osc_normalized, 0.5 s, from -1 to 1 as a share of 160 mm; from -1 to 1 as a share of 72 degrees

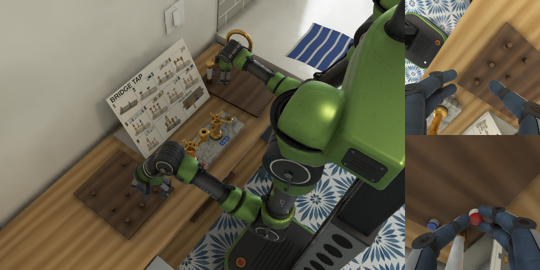R 622 -286 63, 7 6 -100, -70 71 0, 9, tips 0 -11 144, 12 17 146, -12 14 146. L 441 341 173, 0 0 -100, 83 55 0, 46, tips 0 32 145, 12 -31 147, -12 -30 146. Base. Camera -10 644 1262, 35 -44 -83, -78 -62 0

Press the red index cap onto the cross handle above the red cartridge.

[-0.326, 0.344, 0.461, 0.000, 0.000, 0.000, 1.00, 0.000, 0.000, 0.000, 0.000, 0.000, 0.000, 0.000, 0.000, 0.000, 0.000, 0.000, 0.000, 0.000, 0.000, 0.000, 0.27, 0.000, 0.000, 0.000, 0.000, 0.000, 0.000, 0.000, 0.000, 0.000, 0.000, 0.000, 0.000]
